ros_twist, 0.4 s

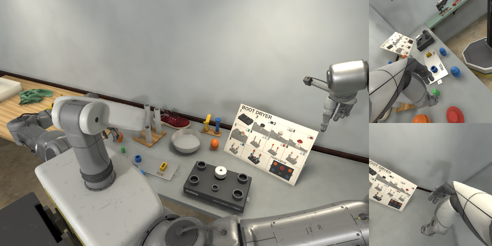R 720 -290 520, 0 0 -100, 100 -8 0, 69, tips 12 8 134, 26 93 135, 7 94 135, -11 43 71. L 374 628 133, 1 -1 -100, -42 91 -1, 40, tips 14 -23 134, 25 -79 135, 7 -79 135, -11 -43 71. Base. Camera -64 -377 993, 58 55 -60, 69 -73 -1

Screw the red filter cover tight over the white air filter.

right_twist: {linear: {x: 0.000, y: 0.000, z: 0.000}, angular: {x: 0.00, y: 0.00, z: 0.00}}
right_gripper: {position: 0.070}
right_thumb: {thumb_x: 0.000, thumb_y: 0.000, thumb_z: 0.000}
right_index: {index_x: 0.000, index_y: 0.000, index_z: 0.000}
right_middle: {middle_x: 0.000, middle_y: 0.000, middle_z: 0.000}
right_ring: {ring_x: 0.000, ring_y: 0.000, ring_z: 0.000}
left_twist: {linear: {x: -0.041, y: 0.111, z: -0.126}, angular: {x: 0.00, y: 0.00, z: 0.00}}
left_gripper: {position: 0.040}
left_thumb: {thumb_x: 0.000, thumb_y: 0.000, thumb_z: 0.000}
left_index: {index_x: 0.000, index_y: 0.000, index_z: 0.000}
left_middle: {middle_x: 0.000, middle_y: 0.000, middle_z: 0.000}
left_ring: {ring_x: 0.000, ring_y: 0.000, ring_z: 0.000}
cmd_vel: {linear: {x: 0.000, y: 0.000}, angular: {z: 0.000}}
